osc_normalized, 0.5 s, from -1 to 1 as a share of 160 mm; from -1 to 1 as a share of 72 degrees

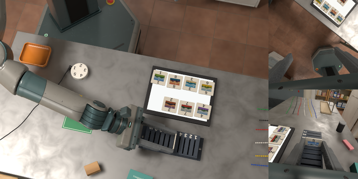R 873 -110 44, 64 64 -42, 71 -70 0, 49. L 559 172 273, 0 0 -100, 0 -100 0, 128. Camera 1091 -371 1248, -33 20 -92, 54 84 -1

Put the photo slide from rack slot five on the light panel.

[-0.027, 0.014, 0.230, -0.041, 0.032, 0.044, 0.34, 0.000, 0.000, 0.000, 0.000, 0.000, 0.000, -1.00]
